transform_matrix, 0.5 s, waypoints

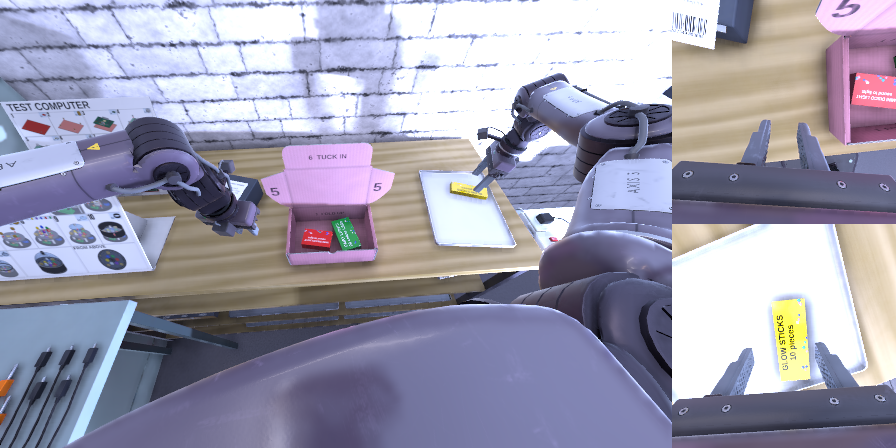R 485 -633 75, 8 12 -99, 82 -57 0, 69. L 479 96 132, 19 -9 -98, -42 -91 0, 30. Base. Head -18 56. Camera 123 -24 608, 53 -17 -83, -31 -95 0
right matrix: 0.561 0.824 0.081 0.485 0.815 -0.567 0.121 -0.633 0.146 -0.002 -0.989 0.075; gripper: 0.069
left matrix: 0.888 -0.420 0.187 0.479 -0.411 -0.908 -0.087 0.096 0.207 0.001 -0.978 0.132; gripper: 0.030
base: 0.000 0.000 0.000
head: -0.314 0.976

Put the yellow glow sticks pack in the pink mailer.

right matrix: 0.544 0.836 0.071 0.495 0.828 -0.548 0.118 -0.638 0.138 -0.005 -0.990 0.024; gripper: 0.040
left matrix: 0.889 -0.415 0.193 0.480 -0.406 -0.910 -0.087 0.096 0.211 0.000 -0.977 0.132
